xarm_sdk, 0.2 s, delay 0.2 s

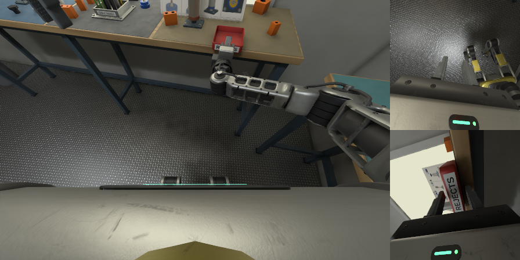R 639 -127 817, 97 -22 0, 0 1 -100, 49. L 378 240 1019, 0 1 -100, -50 -87 -1, 34. Base. Head 0 62. Camera 104 0 1120, 47 0 -88, 0 -100 0
right.set_servo_cartesian([639.2, -127.3, 817.0, -90.1, 0.3, -102.9])
right.set_gripper_position(381)
left.set_servo_cartesian([377.8, 239.5, 1018.5, -179.5, 0.2, -30.1])
left.set_gripper_position(263)
base.move(0.0, 0.0, 0.0)
head.move(0.0, 62.0)

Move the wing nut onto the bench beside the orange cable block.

right.set_servo_cartesian([638.7, -127.6, 820.5, -90.1, 0.3, -102.9])
right.set_gripper_position(0)
base.move(0.1, 0.0, 0.0)
